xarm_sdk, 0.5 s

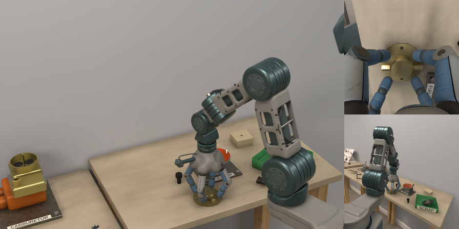R 531 -10 32, 0 0 -100, 39 -92 0, 63, tips 0 -41 157, 41 0 157, 0 41 157, -41 0 158. Base. Camera -461 1125 1142, 62 -62 -48, -72 -69 -4
arm.set_servo_cartesian([531.3, -10.4, 31.9, -180.0, 0.2, 22.9])
arm.set_gripper_position(333)
arm.move_thumb(0.0, -41.0, 157.5)
arm.move_index(41.0, 0.0, 157.5)
arm.move_middle(0.0, 40.9, 157.3)
arm.move_ring(-41.0, 0.0, 157.5)
base.move(0.0, 0.0, 0.0)

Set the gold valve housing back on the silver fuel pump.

arm.set_servo_cartesian([531.0, -10.4, 24.7, -180.0, 0.1, 22.9])
arm.set_gripper_position(285)
arm.move_thumb(0.0, -36.0, 157.5)
arm.move_index(36.0, 0.0, 157.5)
arm.move_middle(0.0, 35.9, 157.3)
arm.move_ring(-36.0, 0.0, 157.5)
